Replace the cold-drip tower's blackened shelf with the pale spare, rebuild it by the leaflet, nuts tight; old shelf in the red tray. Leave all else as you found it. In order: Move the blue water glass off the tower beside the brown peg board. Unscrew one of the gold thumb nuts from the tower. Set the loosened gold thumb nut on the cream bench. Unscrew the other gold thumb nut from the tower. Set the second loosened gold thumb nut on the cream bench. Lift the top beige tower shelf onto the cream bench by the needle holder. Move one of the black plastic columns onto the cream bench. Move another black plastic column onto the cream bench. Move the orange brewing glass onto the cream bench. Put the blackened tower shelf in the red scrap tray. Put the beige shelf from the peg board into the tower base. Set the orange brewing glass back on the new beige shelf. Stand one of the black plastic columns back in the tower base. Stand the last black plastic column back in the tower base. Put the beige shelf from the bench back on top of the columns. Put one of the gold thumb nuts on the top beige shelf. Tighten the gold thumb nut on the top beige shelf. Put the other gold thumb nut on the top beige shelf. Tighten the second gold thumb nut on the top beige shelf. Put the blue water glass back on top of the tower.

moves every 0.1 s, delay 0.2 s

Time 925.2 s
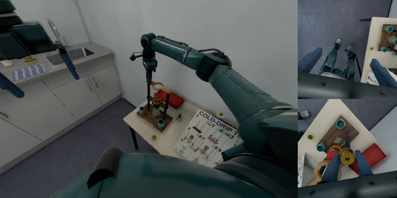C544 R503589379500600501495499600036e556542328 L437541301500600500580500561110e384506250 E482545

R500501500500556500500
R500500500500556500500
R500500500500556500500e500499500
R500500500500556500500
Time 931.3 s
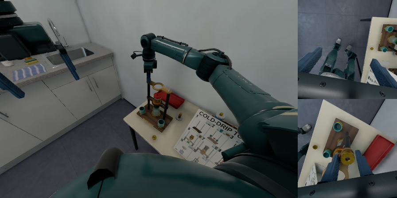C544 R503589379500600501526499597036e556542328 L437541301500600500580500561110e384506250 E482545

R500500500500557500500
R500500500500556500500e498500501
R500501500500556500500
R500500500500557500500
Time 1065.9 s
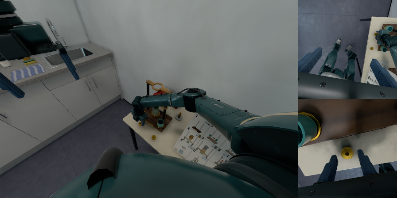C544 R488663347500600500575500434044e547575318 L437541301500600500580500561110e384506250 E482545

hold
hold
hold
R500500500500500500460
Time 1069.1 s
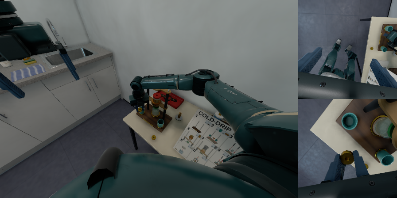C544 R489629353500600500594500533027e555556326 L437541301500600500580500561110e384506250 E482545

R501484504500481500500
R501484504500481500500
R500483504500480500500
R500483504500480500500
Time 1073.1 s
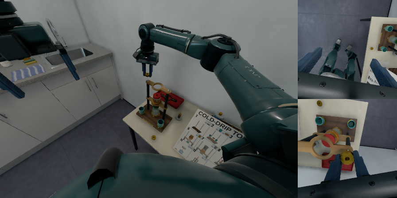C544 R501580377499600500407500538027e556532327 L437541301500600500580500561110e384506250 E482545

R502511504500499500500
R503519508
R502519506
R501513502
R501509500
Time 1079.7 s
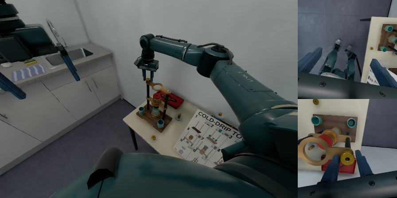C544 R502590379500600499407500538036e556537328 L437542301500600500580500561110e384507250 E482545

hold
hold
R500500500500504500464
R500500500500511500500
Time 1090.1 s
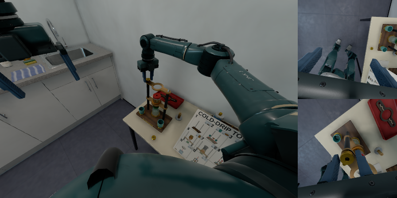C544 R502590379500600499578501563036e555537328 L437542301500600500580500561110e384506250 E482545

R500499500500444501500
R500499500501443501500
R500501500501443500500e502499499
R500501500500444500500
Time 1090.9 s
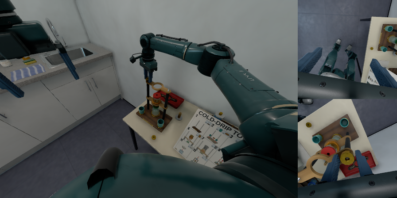C544 R502589379500600499429500571036e555537328 L437541301500600500580500561110e385506250 E482545

R500500500
R500501500500498501500
R500500500
R500500500500500500500
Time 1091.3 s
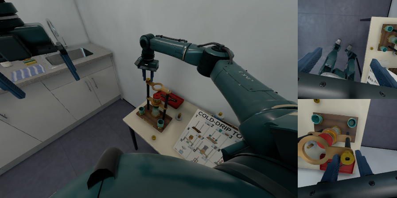C544 R502590379500600499407500537036e555537328 L437542301500600500580500561110e384506250 E482545

R500500500500501500464
R500500500500504500500
R500500500500511500500
R500500500500529499500
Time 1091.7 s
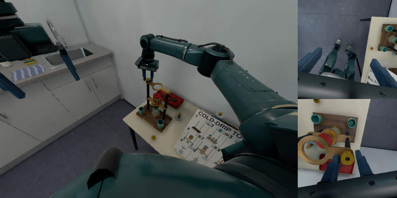C544 R502590379499600499408500538031e556537328 L437542301500600500580500561110e384506250 E482545

R500500500500546499500e500497499
R500500500500554499500
R500500500500556499500
R500500500500557499500
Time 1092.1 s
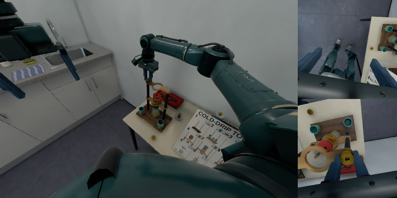C544 R502590379499600500437500578027e556536328 L437542301500600500580500561110e384506250 E482545

R500500500499556499500e499498499
R500500500499556499500
R500500500499556499500
R500500500499557500500e499497500
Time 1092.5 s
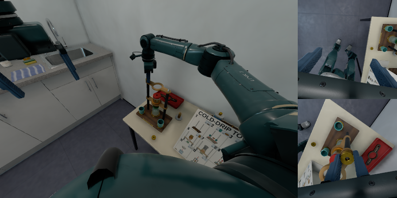C544 R502590379499600500515500599027e556536328 L437541301500600500580500561110e384506250 E482545

R500500500499558500500
R500500500499556500500
R500500501499556500500
R500500501499557500500
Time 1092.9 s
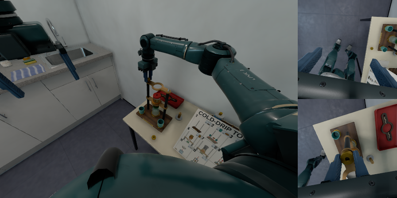C544 R502589379500600500584500555027e556535328 L437541301500600500580500561110e385506250 E482545

R500500501500556500500e500497500
R501500501500557499500
R501500501500557499500
R501500501500557499500
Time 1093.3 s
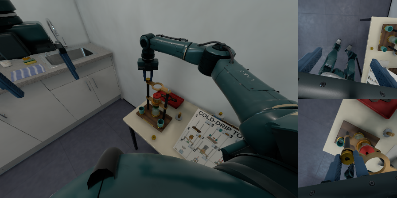C544 R502590379499600500597501475027e556536328 L437541301500600500580500561110e384506250 E482545

R501500501499557499500e499497499
R501500501499557499500
R501500500499556499500
R501500500499557499500
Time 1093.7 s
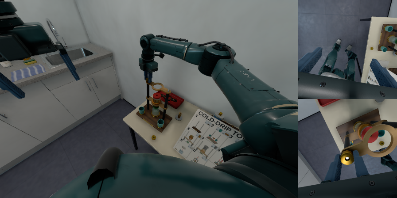C544 R502590379499600500546500411027e556535328 L437542301500600500580500561110e384506251 E482545

R501500500499552499500e498497500
R501500500499533499500
R501500500499512499500
hold
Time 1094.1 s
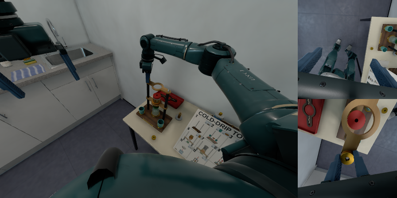C544 R502590379499600500470500404027e556535328 L437542301500600500580500561110e384506250 E482545

hold
R501500500500496500510
R501500500500489500509
R501500500499471500500
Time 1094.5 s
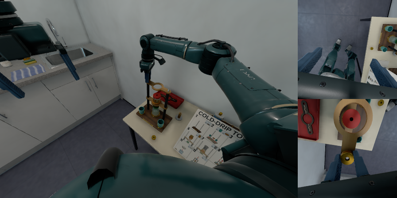C544 R502590379499600500467500406027e556535328 L437541301500600500580500561110e384506250 E482545

R500500500499454500500
R499500499500445500500
R499500500501444500500e500500500
R500500500500444500500
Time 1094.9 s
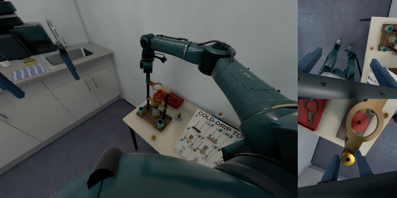C544 R502590379500600499516499401036e555536328 L437541301500600500580500561110e384506250 E482545

R500500500500443500500
R500500500500443501500e501500500
R500500500500443501500
R500500500500444500500
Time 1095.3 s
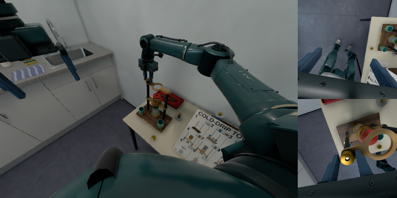C544 R502590379500600500584500446036e556536328 L437542301500600500580500561110e384507250 E482545

R500500500500444500500e499500500
R500500500500443500500
R500500500500444500500
R500501500500444500500e499500500
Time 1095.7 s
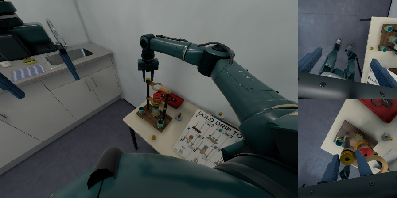C544 R502590379500600500597500526036e555537328 L437542301500600500580500561110e384506250 E482545

R500500500500444501500
R500499500500444501500
R501500500500444500500e501499499
R500500500500444500500
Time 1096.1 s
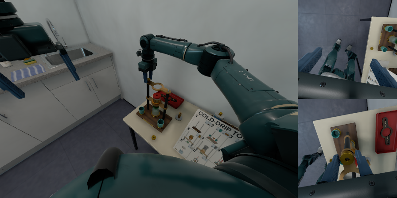C544 R502590379499600499545501589036e556537328 L437542301500600500580500561110e384506250 E482545

R499500500500443500500
R500500500500444501500
R501500500500444501500e500499501
R501500500501443500500
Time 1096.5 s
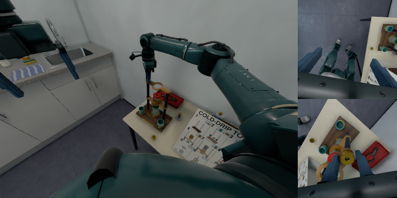C544 R502589379500600499464501593036e555537328 L437541301500600500580500561110e385506250 E482545

R499500500501448500500
R499501500500467500500
R500500500500488500500
hold
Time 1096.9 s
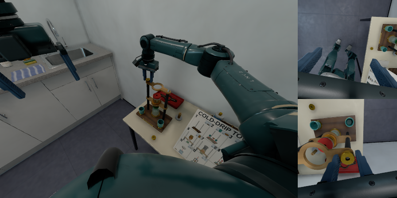C544 R502590379500600500409500541036e555538328 L437542301500600500580500561110e384506250 E482545

hold
R500499500500504500464
R500500500500511500500
R500500500500529500500e500497500
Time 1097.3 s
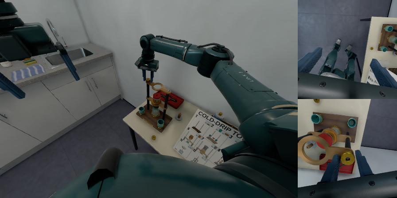C544 R502590379500600500407500538036e556538328 L437542301500600500580500561110e384506250 E482545

R500500500500547500500
R500500500500555500500
R500500500500556500500e499499501
R500500500500556500500
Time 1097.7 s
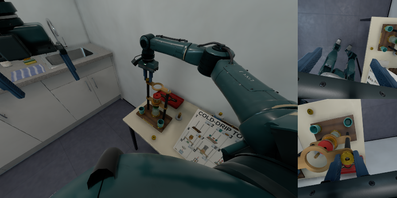C544 R502590379500600500437500578027e556537328 L437542301500600500580500561110e384506250 E482545

R501500500499556500500
R501500500499557499500e498499500
R500500500499556499500
R500500500499557500500
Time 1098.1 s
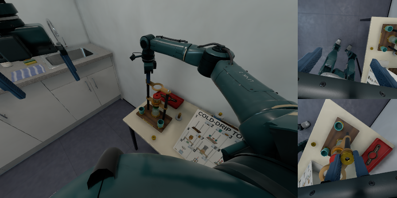C544 R502590379499600500515500599027e556537328 L437542301500600500580500561110e384507250 E482545

R500500500499557500500e499498500
R501500500499557500500
R501500500499557500500
R501500500499557500500
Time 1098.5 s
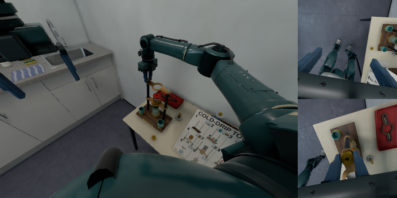C544 R502590379500600500583500555027e556536328 L437542301500600500580500561110e384506250 E482545

R500500500499557499500e498497499
R500500500499557499500
R501500500500556499500
R501500500500557499500
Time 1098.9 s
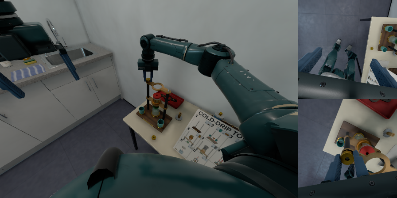C544 R502590379499600500597500475027e555535328 L437541301500600500580500561110e384506250 E482545

R501500500500556499500e499496500
R501500500499557499500
R501500500499557499500
R501500500499557499500
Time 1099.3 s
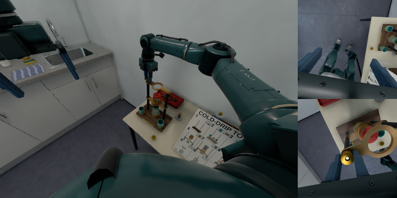C544 R502590379499600500546500411027e556535328 L437541301500600500580500561110e385506250 E482545

R501500500499553499500
R501500500499533499500e499496499
R501500500499513500500
hold
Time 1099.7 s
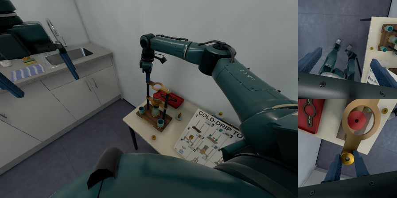C544 R502590379499600500470500405027e556535328 L437541301500600500580500561110e385506250 E482545

hold
R501500500499495500510
R501500500499489500509
R500500500500473500500
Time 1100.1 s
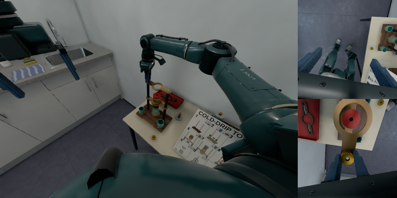C544 R502590379499600500466500406028e556535328 L437541301500600500580500561110e385506250 E482545

R499500499500457500500
R499500499500449500500
R500500500500448500500
R500500500500449501500e499498501
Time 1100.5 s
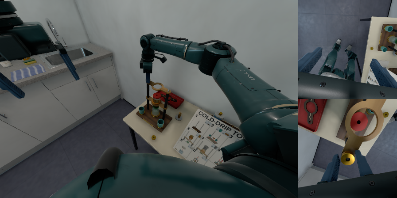C544 R502590379500600500513500401036e556536328 L437541301500600500580500561110e384506250 E482545

R500500500500448501500
R500500500500448500500
R500500500500447500500
R499500500500448500500
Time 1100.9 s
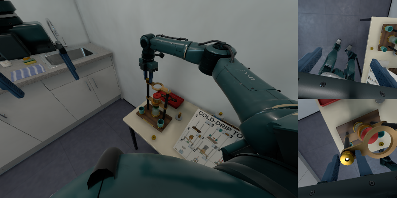C544 R502590379499600500578500437036e556536328 L437541301500600500580500561110e384506250 E482545

R500500500500448500500e499497500
R500500500500448500500
R500500500500449501500
R500501500500449501500
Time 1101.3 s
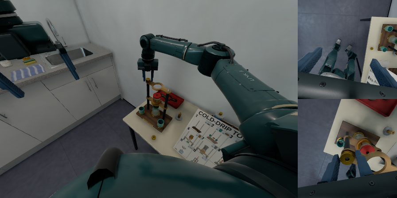C544 R502590379500600500599500510036e555536328 L437541301500600500580500561110e384506250 E482545

R500500500500448500500
R500500500500448500500e500498499
R500500500500448500500
R500500500500449500500
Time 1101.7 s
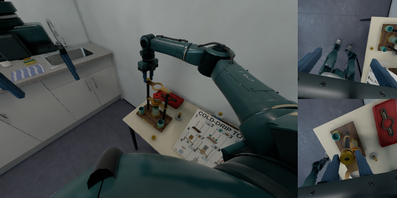C544 R502590379500600499564501577036e555536328 L437542301500600500580500561110e384506250 E482545

R500500500500448501500
R500500500500448501500
R500500500500451500500e499499500
R500500500500469500500
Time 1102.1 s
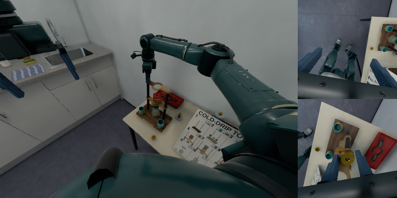C544 R502590379499600499494501600036e556537328 L437541301500600500580500561110e384506250 E482545

R500500500501489500500
hold
R500500500500500500500
hold
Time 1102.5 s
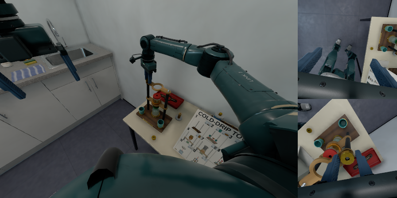C544 R502591379500600500458500591036e556537328 L437542301500600500580500561110e384507250 E482545

hold
R500500500500504500464
R500500500500511500500
R500500500500528500500
